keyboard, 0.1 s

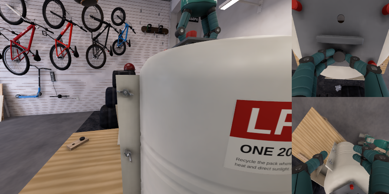R 447 -126 155, -1 100 1, -46 1 -89, 60, tips 0 -39 146, 12 38 146, -12 37 147. L 140 -77 297, 4 100 0, -99 4 -17, 21, tips 0 18 144, 12 -20 146, -12 -20 146. Base. Head 34 12. Camera 1063, 0 21 98, 100 0 0

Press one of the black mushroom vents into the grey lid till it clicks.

L> r3 x15
